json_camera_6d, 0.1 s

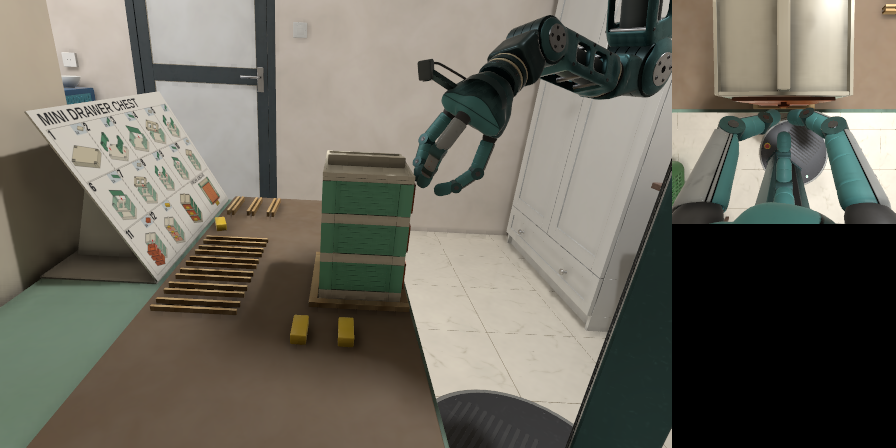R 136 -68 584, -51 79 33, 45 -8 89, 18, tips 0 -14 153, 12 7 152, -21 12 152. Base. Camera 345, 5 -93 -38
{"arm": {"position": [0.136, -0.068, 0.584], "rotation": [-0.733, -0.604, 0.314, 0.449, -0.082, 0.890], "gripper": 0.018, "thumb": [0.000, -0.014, 0.153], "index": [0.012, 0.007, 0.152], "middle": [-0.021, 0.012, 0.152]}, "base": [0.000, 0.000, 0.000]}

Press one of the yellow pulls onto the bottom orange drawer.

{"arm": {"position": [0.144, -0.057, 0.572], "rotation": [-0.776, -0.601, 0.189, 0.358, -0.173, 0.918], "gripper": 0.018, "thumb": [0.000, -0.014, 0.153], "index": [0.012, 0.007, 0.152], "middle": [-0.021, 0.012, 0.152]}, "base": [0.000, 0.000, 0.000]}
